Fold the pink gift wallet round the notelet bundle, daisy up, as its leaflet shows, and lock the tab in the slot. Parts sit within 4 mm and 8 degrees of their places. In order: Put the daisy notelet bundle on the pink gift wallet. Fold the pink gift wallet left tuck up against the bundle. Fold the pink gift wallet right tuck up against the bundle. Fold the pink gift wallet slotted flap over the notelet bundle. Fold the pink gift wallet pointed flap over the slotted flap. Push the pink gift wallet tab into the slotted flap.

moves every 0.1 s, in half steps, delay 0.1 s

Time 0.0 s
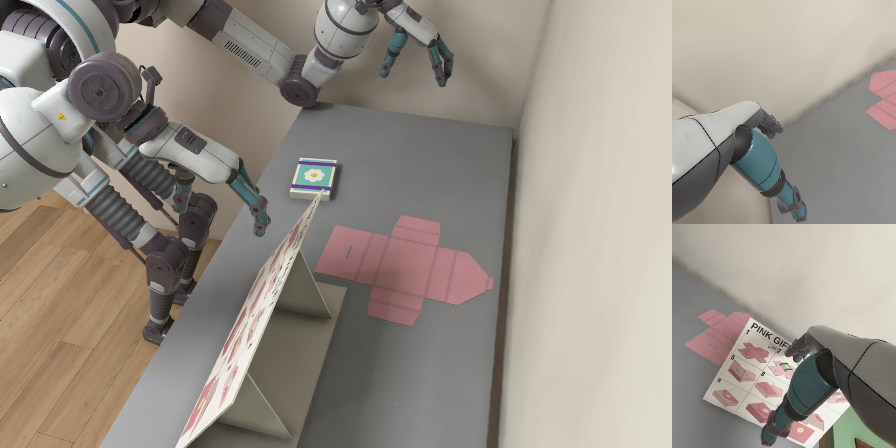C544 R452649410500600500596500473119t521486652i530630654m506630655e325641389 L545666550501600500404501528119t521514652i530370654m506370654e473702607

hold
B500498500
B500494499
B500488499
B500482498
B500476498
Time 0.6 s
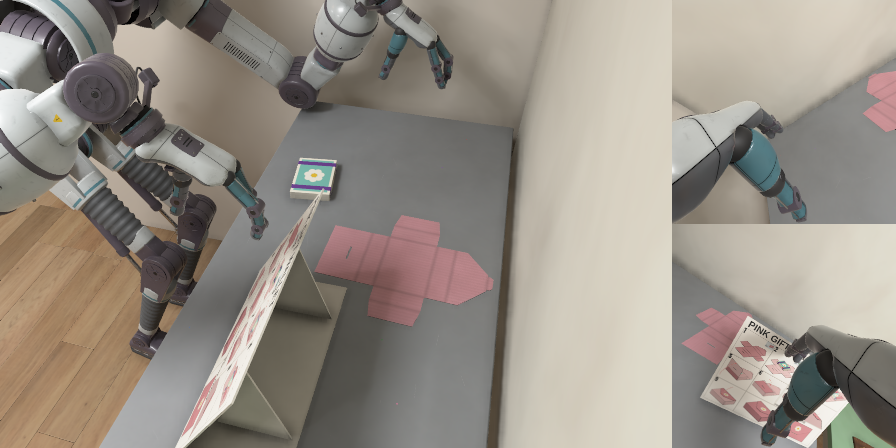C544 R451649407500600499596500473119t521486652i530630654m506630655e324641387 L544666546501600500404501528119t521514652i530370654m506370654e472702605

B500471497
B500468497
B500466496
B500464496
B500464497
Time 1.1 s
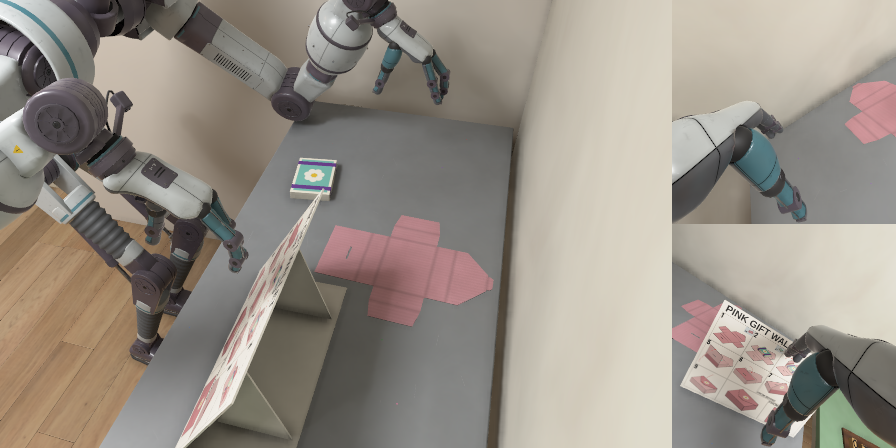C544 R444649390500600500596500472119t521486652i530630654m506630655e318641373 L539666528501600500404501529119t521514652i530370654m506370654e468702589

B500465497
B500467497
B500470497
B500474497
B500479498
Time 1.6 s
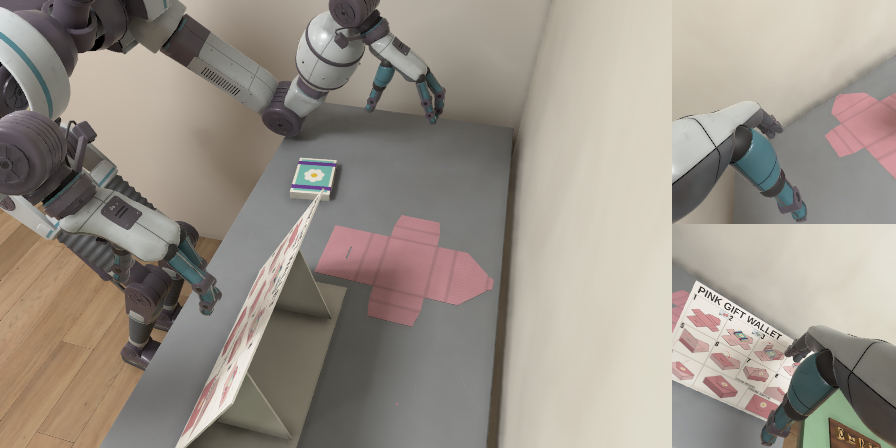C544 R437649372500600500596500471119t521486652i530630654m506630655e311641356 L534666509501600500405501530119t521514652i530370654m506370654e464702570

B500484498
B500490499
hold
hold
hold
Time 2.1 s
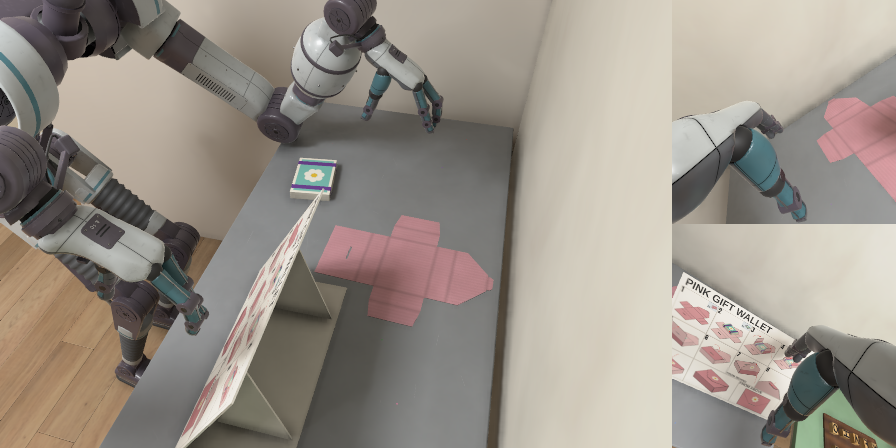C544 R435649365500600500595500470119t521486652i530630654m506630655e307642349 L532666502501600500405501531119t521514652i530370654m506370654e462702562

R501494502 L501494502
R499480498e503492501 L499478498e499480498
R498462496e504480503 L498460496e496462497
R499446498499500498500e503462501 L499444498499500498500e496448497
R499442503e500450500 L499440503499500498500e500446496
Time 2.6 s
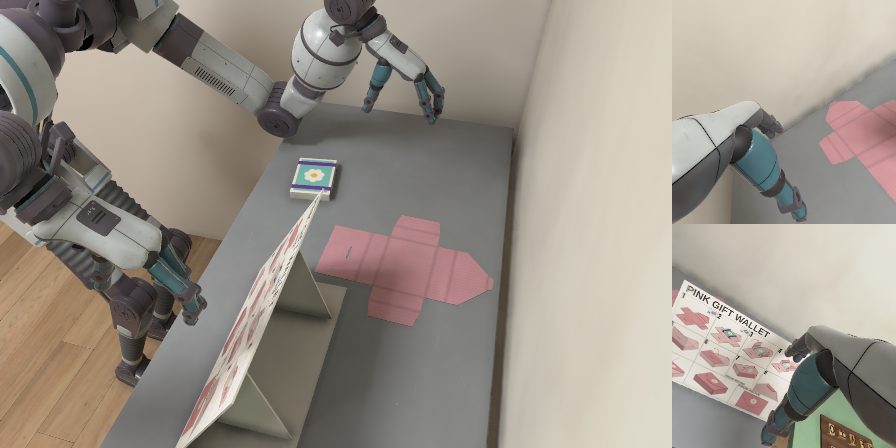C544 R435643365500600500595499470119t521486652i530630654m506630655e308639349 L532660502501600500405501531119t521514652i530370654m506370654e462697562

R499442503499500498500e500448500 L501442502e501446497
R501452502e498454501 L500454500e496452500
R500462500e496458502 L499462498e489456501
R500460500e496454502 L500458500e489452501
R500460500e495450503 L500458500e488452502
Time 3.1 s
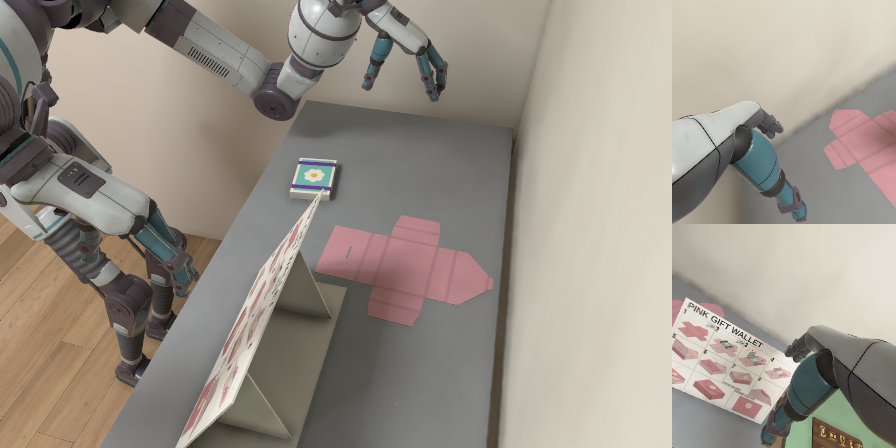C544 R435630366501600499595498470119t521486652i530630654m506630655e308626349 L532646502502600500405502531119t521514652i530370654m506370654e461684561

R500464500e495450503 L500466500e484454504
R500478500501500502500e493456504 L500482500e475462508
R502496499 L500502500501500502500e479482507
R502506499501500502500 L500510500
hold
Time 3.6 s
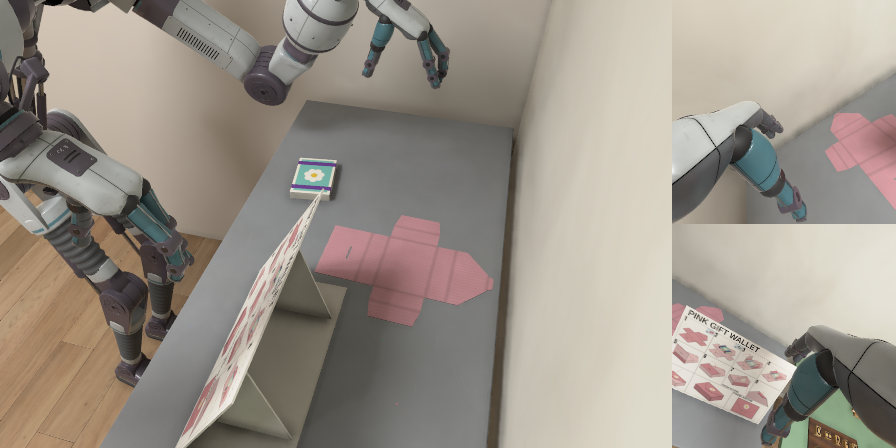C544 R434624366500600500595500470119t521486652i530630654m506630655e306614350 L532641502501600500405501531119t521514652i530370654m506370654e457673562

L502492499
hold
hold
Re510522502
R500500500e522546504
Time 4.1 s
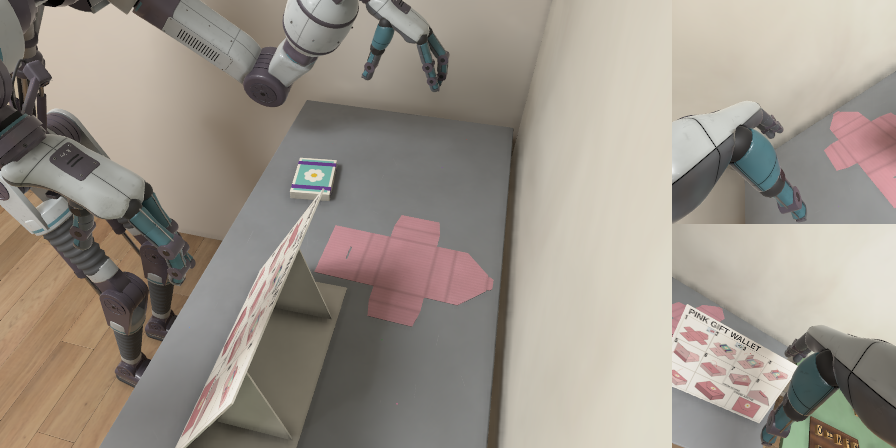C544 R434624366500600500595500470119t521486652i530630654m506630655e307615349 L532641502501600500405501531119t521514652i530370654m506370654e456674562

Re528560506
Re533560508
Re539560509
Re542560512 L500498500
Re545560513
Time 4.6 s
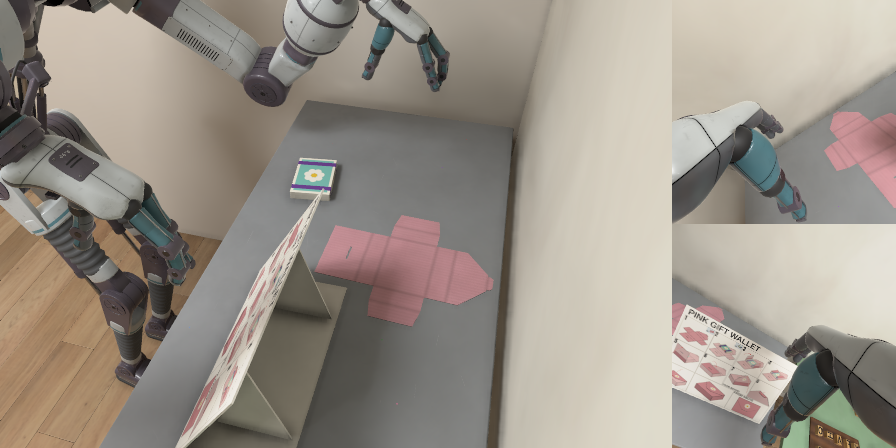C544 R435624366500600500595500470119t521486652i530630654m506630655e314630351 L532641502501600500405501531119t521514652i530370654m506370654e456674563

Re547560516
R500502500e549558517
Re550554519
Re539538514
hold
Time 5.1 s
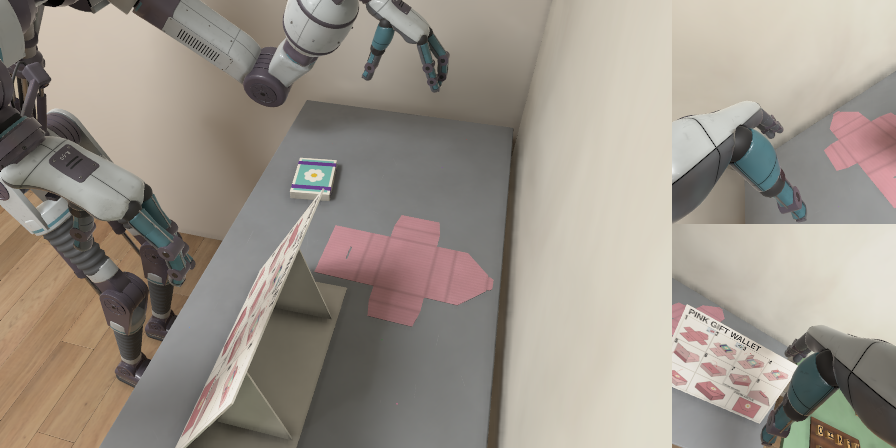C544 R435624366501600500595500470119t521486652i530630654m506630655e327646356 L532641502501600500405501531119t521514652i530370654m506370654e456674562

hold
hold
Ri499500500m500497500
Ri497500500m500476497
Ri494500500m501442479
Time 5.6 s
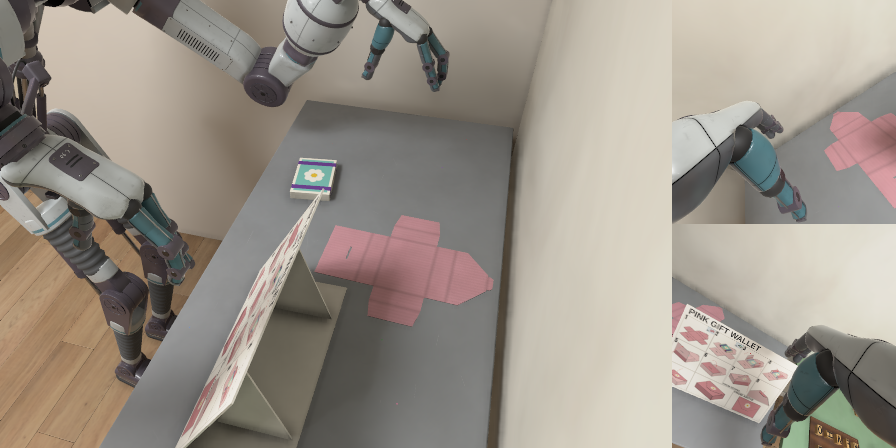C544 R435624366500600500595500470119t521486652i529630654m506628654e329648357 L532641502501600500405501531119t521514652i530370654m506370654e456674562

Ri493500499m502433450
Rm502454446
Rm502483463
hold
Rm500500495
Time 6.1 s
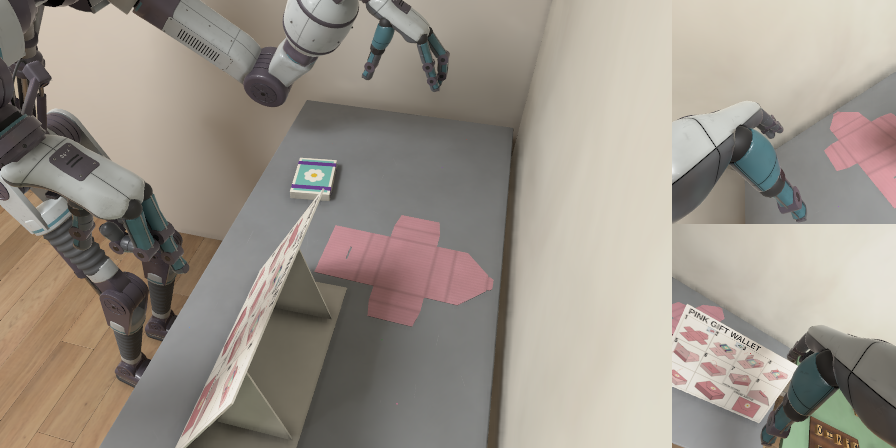C544 R435624366500600500595500470084t521486652i522626654m508554596e329648357 L532641502501600500405501531119t521514652i530370654m506370654e456674562

R501502502i499499500m500500498 L500502500
R513504529499498498500t500504501i499496500e486480491 L487526505499498498500
R528508567498496492500t500507501i500493500e469446480 L468562512498496496500
R536512592497496490500t500510501i500493499e484452481 L453586518498494496500
R538516600497496490500t500510501i500493499 L448590521498494496500
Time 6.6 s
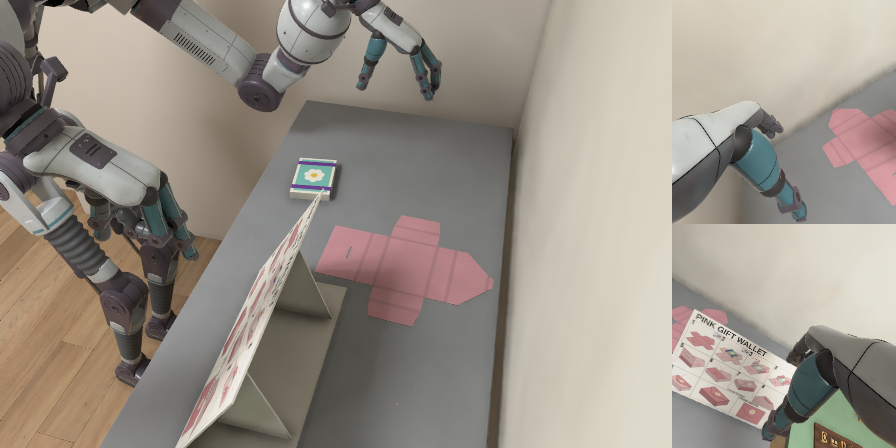C544 R439626374503600499596497472073t522492653i521617656m508554593e326643355 L528650503503600499404503529119t521514652i530370654m506370654e452679565

R541522596499494489500t500510500i500493499 L445586520498494496500
R542528593499494489500t500511500i500492500 L444586518499494498500
R541530591500494491500t500511500i500490496 L439580518500492500500
R539530592498494492500t500509499i500494498 L434574521500492500500
R539534592499494494500t500509493i500495494 L427566524501494502500
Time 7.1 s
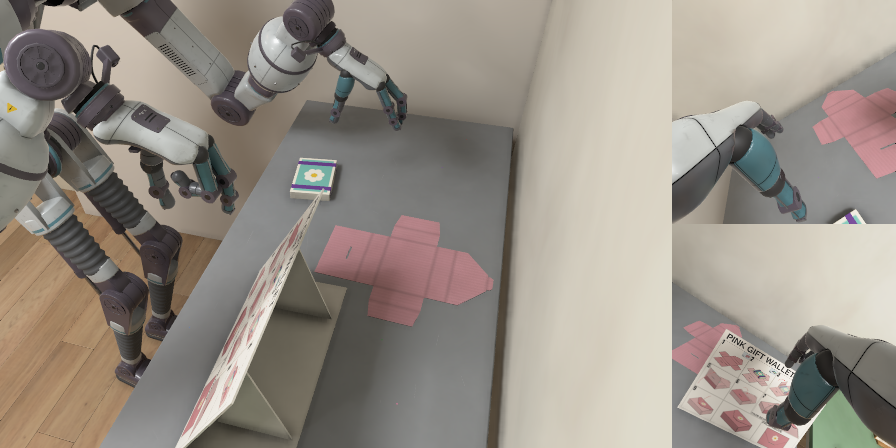C544 R449632399511599497596489476050t522509653i521603653m508554593e336645356 L513672508505600499403505523119t521514652i530370654m506370654e430696575

R537536593499494494500t501506497i501495498e571550533 L419558526502494504500
R538538591500494496500t500498501i500500498 L417552527503492505500
R539542588500494496500t500498502i500500497 L416552525501492506500
R538542586500494496500t500502494 L422556523501492506500
R536548587500494496500t500511500i501491499m500500498 L431568520501494506500
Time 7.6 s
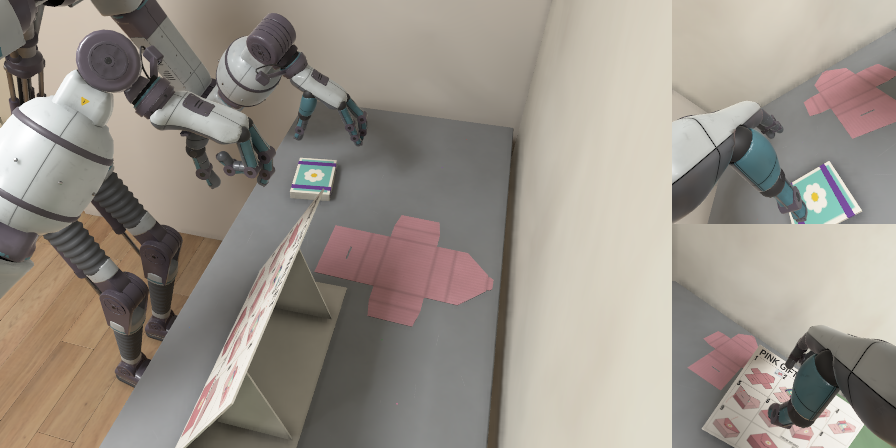C544 R460642423516599497597484481043t522513651i522599648m508554593e355658364 L491687515503600499401503516119t521514652i530370654m506370654e408707584

R536554583499492498500t499499500i500500499m500500499 L455584512
R534560579499492498500t500499497i500502500m500500501 L480596506
R532568571500492496500 L496572502501500502500
R529576564500494496500m500500501 L500532500
R522586552500494496500
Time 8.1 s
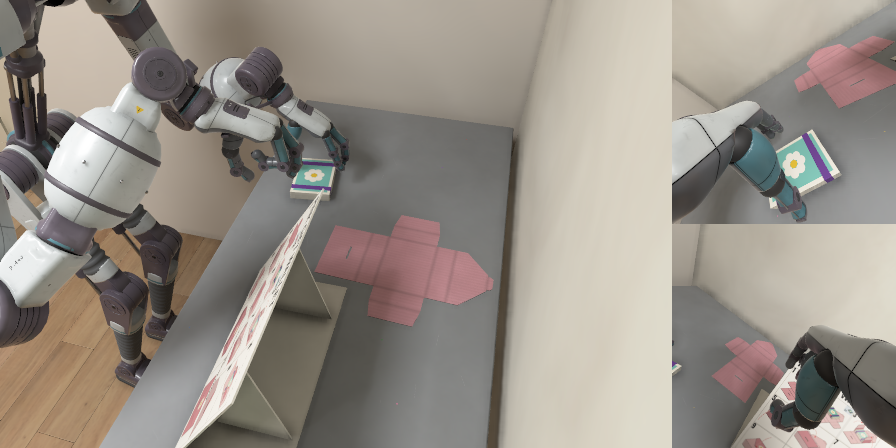C544 R469658444518598497598482488039t522517646i522599647m508554593e366670376 L483706518500600500401500514119t521514652i530370654m506370654e388711592

R516594544500494496500e465556541
R510600533500494496500e451554537
R509602527500494496500
R508604520500494496500
R507604517500496496500
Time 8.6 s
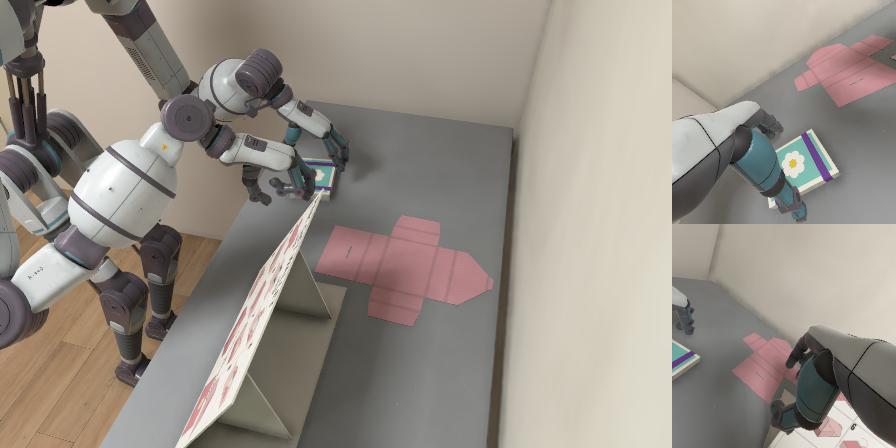C544 R473683455521598498597479493040t522517645i522599647m508554593e359683386 L483707518500600500401500514119t521514652i530370654m506370654e388711592

R503602510500496496500
R501596506500496496500e448518509
R500570500500498496500e462510504
R499540498e478504500
Re488502499
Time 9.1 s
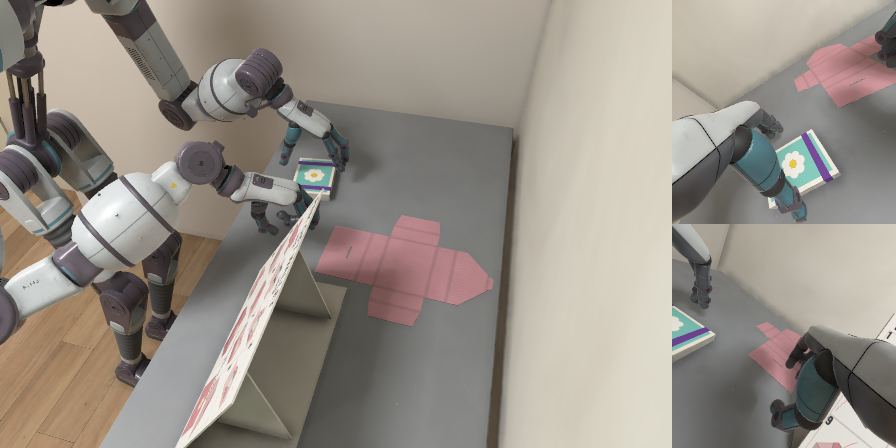C544 R474705457524597499597476496040t522517645i522599647m508554593e347689390 L483706517500600500401500514119t521514652i530370654m506370654e388711592

R499504498
hold
hold
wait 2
R501500497 L502500499
hold
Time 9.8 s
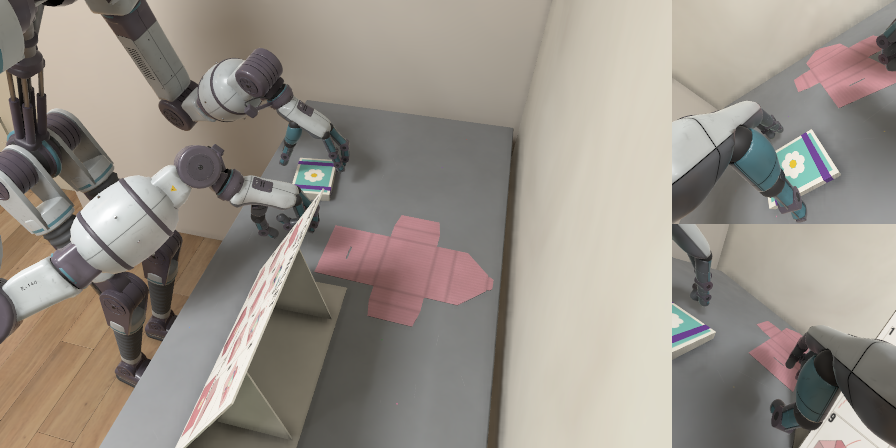C544 R474706457525597499597475496040t522517645i522599647m508554593e346689390 L483706517500600500401500514119t521514652i530370654m506370654e388711592

hold
L499500498
hold
Lt500499500i500501500m500501500
L500522500t500496501i500504501m500504500e492500511
L499554503t500493501i500507501m500508500e476500519
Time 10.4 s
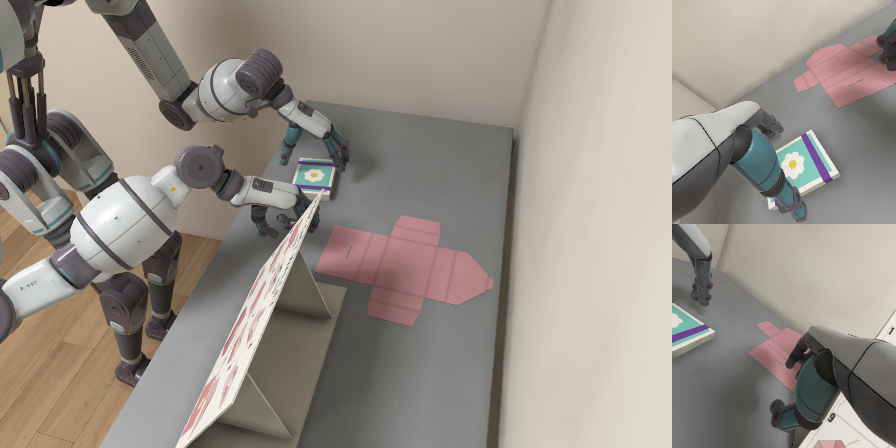C544 R474706457525597499597475496040t522517645i522599647m508554593e346689390 L483706517500600500401500514119t521513652i530371654m506370654e388711592

L499556503t500491501i500509501m500510500
L498532501500500500500t500490500i500510500m500510500
L500510500t500490500i500510500m500510500
Lt500499500i500499500m500501500
L500502500t500497501i500499500m500499500
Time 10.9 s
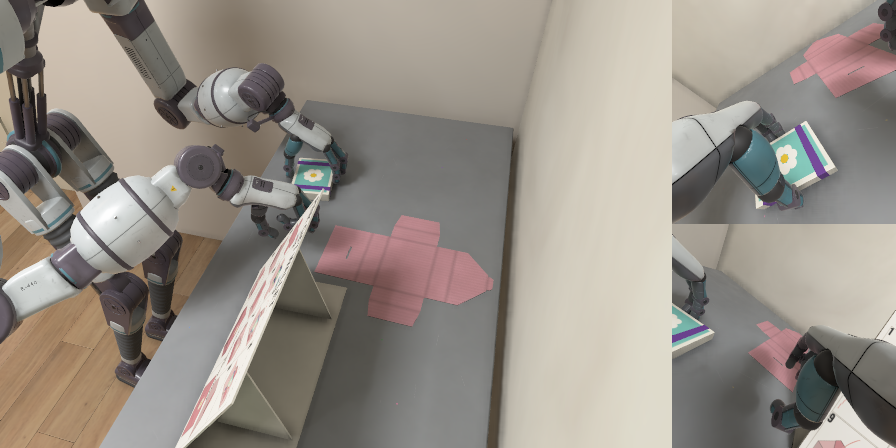C544 R474706457525597499597475496040t522517645i522599647m508554593e346689390 L483716517500600500401500514096t522500653i530384655m506384654e384711594

Lt500491502i500503501m500500501
Lt500487502i500507501m500503500
hold
Lt500488501i500508501m500505500
Lm500505500
hold
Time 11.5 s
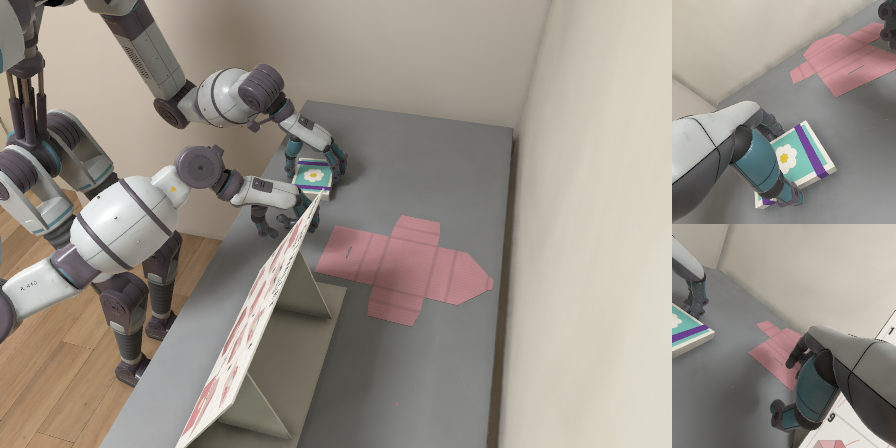C544 R474706457525597499597475496040t522517645i522599647m508554593e346689390 L483716517500600500401500514094t522498654i530384655m506384655e384711594

hold
L504480495
L511462486
L529458460500502500500
L545470434500506500500
L557480419500506500500
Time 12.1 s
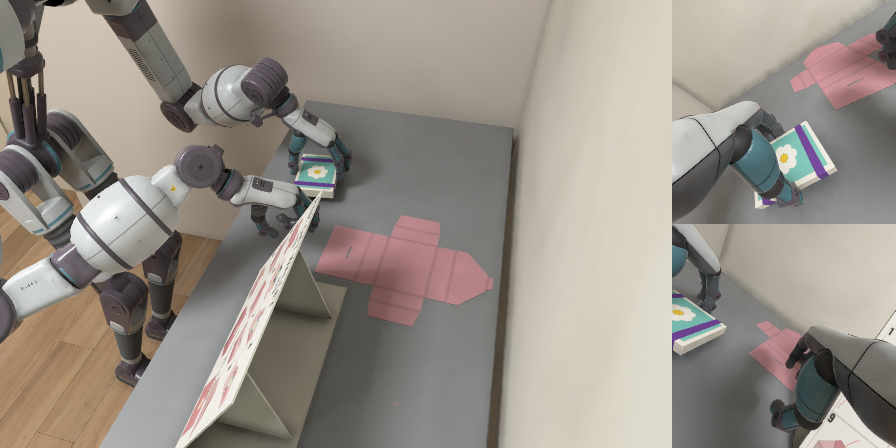C544 R474706457525597499597475496040t522517645i522599647m508554593e346689390 L487709512500600500401500515094t521498654i530384655m506384655e390711590

L559488415500506500500
L561492414500506500500e582478453
L559496415499506498500e588468470
L560498417499506498500e590462478
L559500415497506499500e585462472
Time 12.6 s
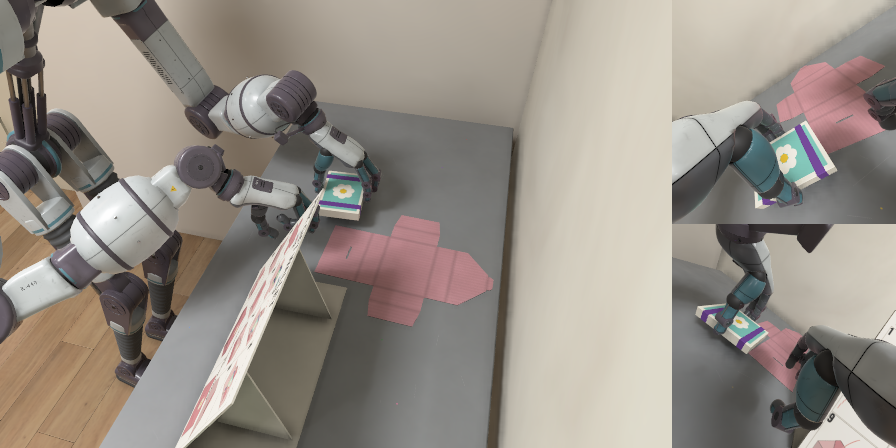C544 R474706457525597499597475496040t522517645i522599647m508554593e346689390 L503707489499600501402499520094t521498654i530384655m506384655e411706575

L561498414497506499500e585458472
R499500498 L559500415497506499500e577456467
L559498415497506499500e577450467
L559500415497506499500e575446466
L560508417496506497500e576440467
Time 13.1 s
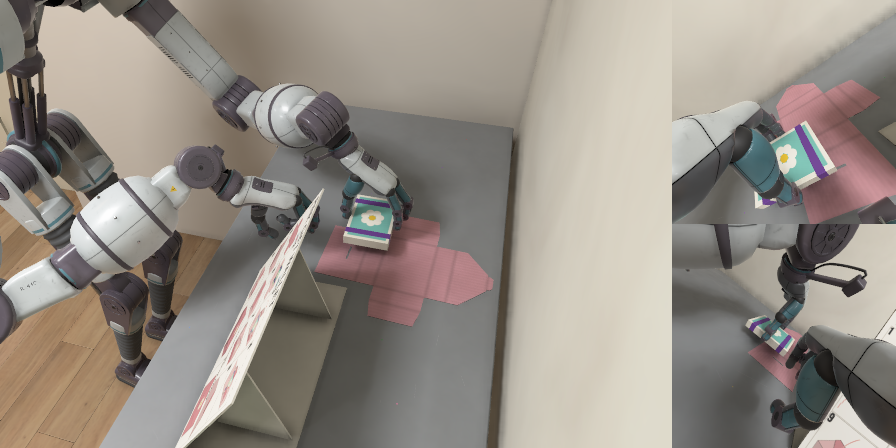C544 R474706457525597499597475496040t522517645i522599647m508554593e346689390 L519707467499600501403499526094t521498654i530384655m506384655e434694565

L560514419496506497500e558448456
L555520424497504499500e538462442
L549520429497504499500
L531514452
L516504478
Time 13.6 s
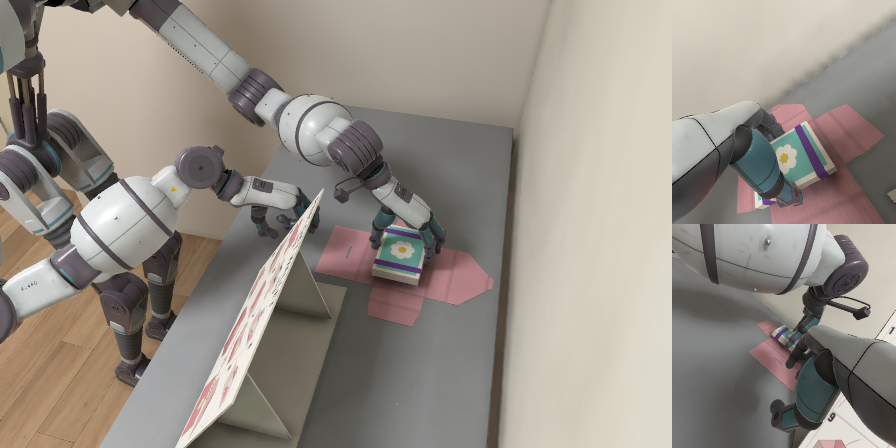C544 R474706457524597499597476496040t522517645i522599647m508554593e346689390 L534712447499600501405499530094t521498654i530384655m506384655e448682551

L504502495
hold
hold
hold
L502504499500502500500
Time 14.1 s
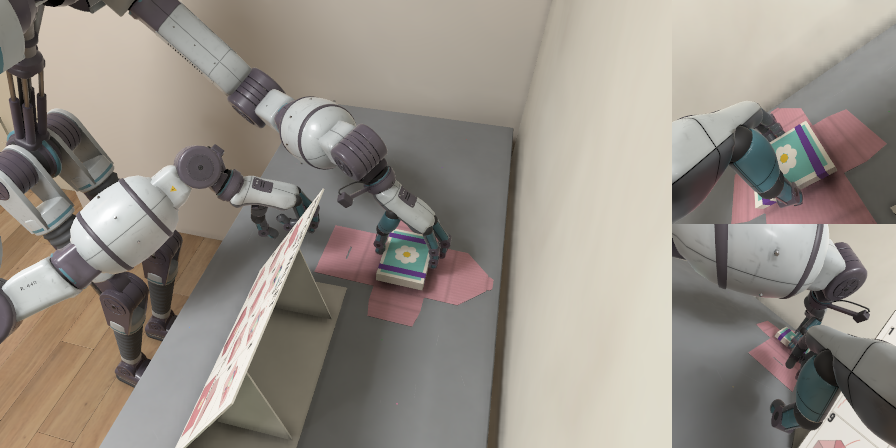C544 R474706457525597499597475496040t522517645i522599647m508554593e346689390 L535712445500600500405500530094t521498654i530384655m506384655e448681549

L503508501
L502512504
L501512502
L500510500
L499506498
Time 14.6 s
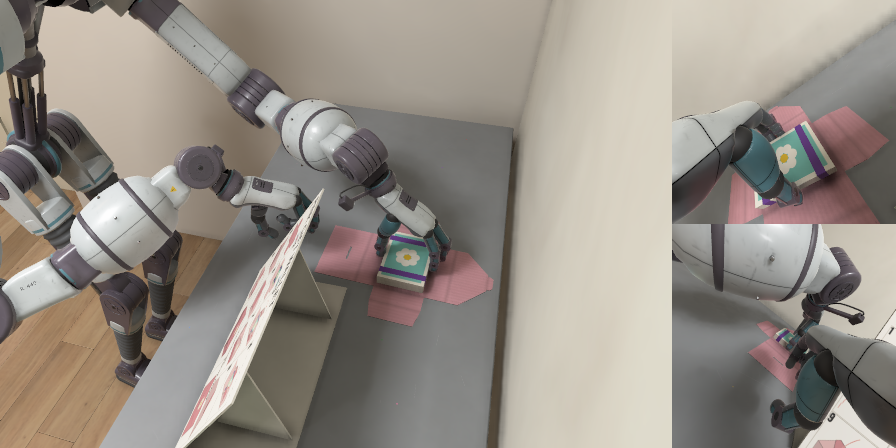C544 R474706457524597499597475496040t522517645i522599647m508554593e346689390 L536715446500600500405500531094t521498654i530384655m506384655e448681549

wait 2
Lt501489500
hold
Lt501494500i500504500m500502500
Lt500500501i500500501m500500501
Lt500500501i500499500m500499500
Lt500500501m500499500
Lt500501500i500499500
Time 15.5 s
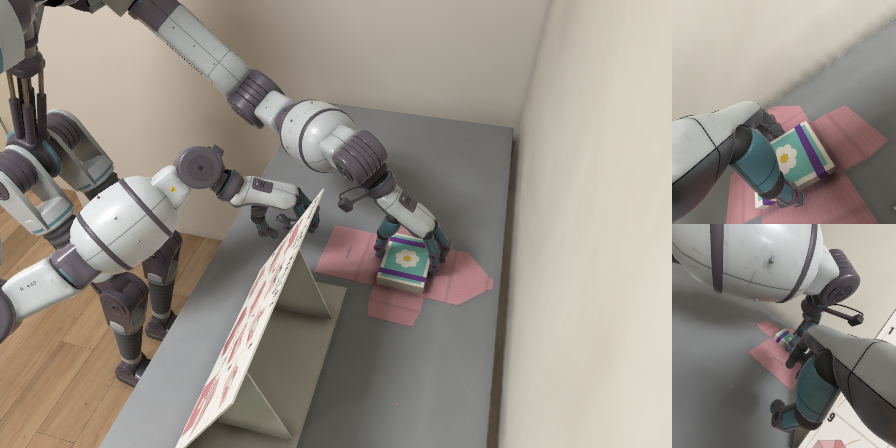C544 R474706457525597499597475496040t522517645i522599647m508554593e346689390 L535715445500600500405500531096t522499654i530383656m506383655e448681549

Li500499500m500499500
Lt500505500i500495500m500495500
Lt500509499m500490500
Lt500508499i500494500
Lt500505498i500495499
Lt500503499
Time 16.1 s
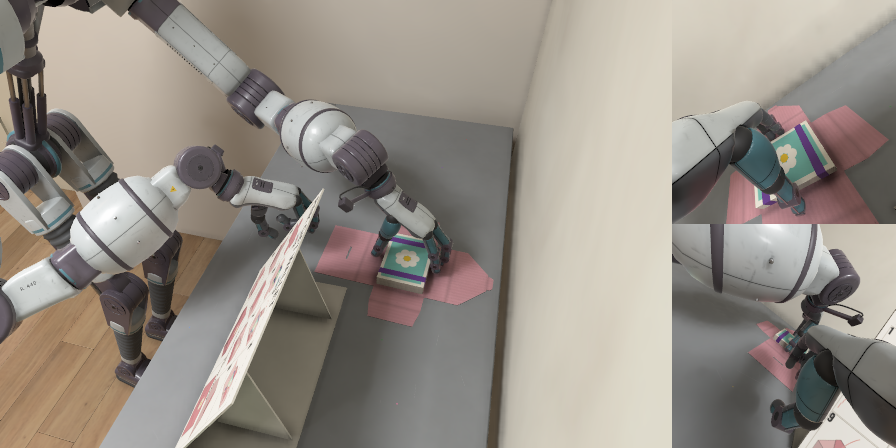C544 R474706457525597499597475496040t522517645i522599647m508554593e346689390 L535715445500600500405500531114t521509653i530375655m506373655e448681549

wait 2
Lt500501500
L500502500
L500508500
L500512500
L500512500
